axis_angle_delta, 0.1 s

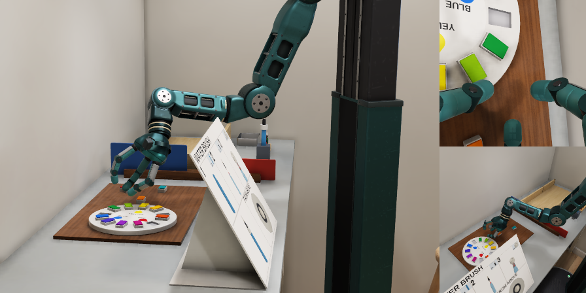R 590 57 73, 63 5 -78, 46 -83 31, 42, tips 0 -30 152, 25 14 152, -26 15 153. Camera 887 1880 567, -28 -94 -21, -96 29 1

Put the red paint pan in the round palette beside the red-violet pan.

position: -0.7 -5.6 0.1; rotation: -0.02 0.22 0.98 7.2; gripper: 4.2; thumb: 0.0 0.0 0.0; index: 0.1 0.0 0.1; middle: 0.0 0.0 0.0
